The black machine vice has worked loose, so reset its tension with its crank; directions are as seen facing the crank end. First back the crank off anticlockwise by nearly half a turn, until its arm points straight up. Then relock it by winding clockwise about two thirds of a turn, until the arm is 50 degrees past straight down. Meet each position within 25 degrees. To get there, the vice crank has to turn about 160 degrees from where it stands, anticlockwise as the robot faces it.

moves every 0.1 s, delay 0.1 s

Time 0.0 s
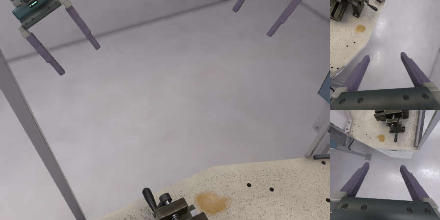C549 R454605375550584479419536453080e432542441 L545595395458590490423470556080e591543452

hold
R503500497499500500500
R508501491497501501493
R518502480493503501500
R529503468489504502487
R536503460487505503500
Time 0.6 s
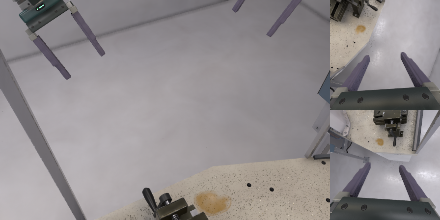C549 R460606368548583470417531453067e437545440 L545595395458590490423470556080e591543452

R538503457486505503495
R538502457486505503500
R538502458486505503500
R533501464487505503500
R523501475491503502500
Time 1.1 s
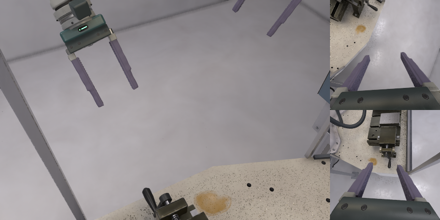C549 R479608348541575448412516455062e453554434 L545595395458590490423470556080e591543452

R512501487495502501500
R504501495498501500497
R500500500500500500497
R500500500500500500497
R499500500
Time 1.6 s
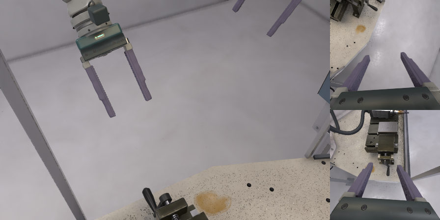C549 R482608344539573444412513455062e456555432 L545595395458590490423470556080e591543452

hold
hold
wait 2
R500503500 L500503500
R500508500e498507500 L500507500e500507500
R501513500e498514500 L500513500e500514500
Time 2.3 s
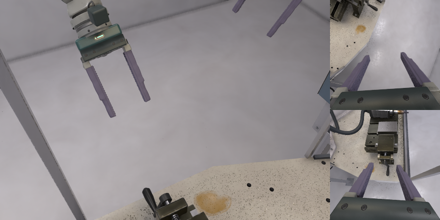C549 R482609344539573444411513455059e456555432 L545597395458590490423470556080e590544453

R500517500e498520500 L500518500e501520500
R500521500e500522500 L500522500e500522500
R500526500e500523499 L500526500e499524500
R500529500e501523499 L500528500e499524501
R500526500e500523499 L500526500e499523500
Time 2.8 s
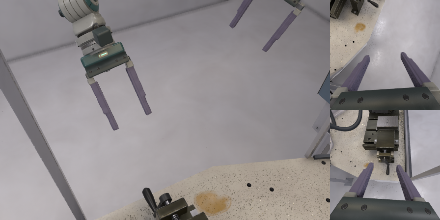C549 R482621344539573444411513455059e456566432 L545608395458590490423470556080e590555453

R500523500e500523500 L500524500e500523500
R500521500e500522500 L500521500e500522500
R500522500e500522500 L500522500e500522500
R500522500e500522500 L500521500e500522500
R500523500e500523500 L500523500e500522500
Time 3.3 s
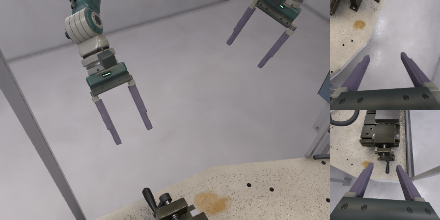C549 R482632344539573444411513455059e456577432 L545620395458590490423470556080e590566453

R500522500e500522500 L500521499e500522500
R500522500e500522500 L500522500e500522500
R500521500e500522500 L500521500e500522500
R500522500e500522500 L500522500e500522500
R500521500e500522500 L500521500e500521500
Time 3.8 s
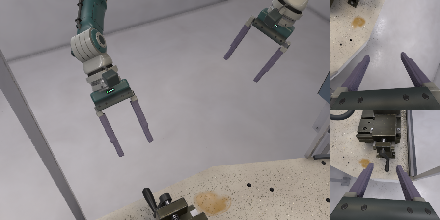C549 R482643344539573444411513455059e456588432 L545631395458590490423470556080e590577453

R500522500e500522500 L500522500e500522500
R499522500e500522500 L500522500e500522500
R500521500e500522500 L500521500e500522500
R500522500e500522500 L500522500e500522500
R500522501e500522500 L500522500e500522500
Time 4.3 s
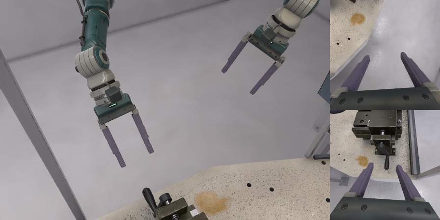C549 R482654344539573444411513455059e456600432 L545642395458590490423470556080e590588453

R500523501e500522500 L500523500e500522500
R500522500e500522500 L500522500e500522500
R500521500e500522500 L500520500e500521500
R500518500e500522500 L500518500e501521500
R500514500e500521501 L500515500e502520499
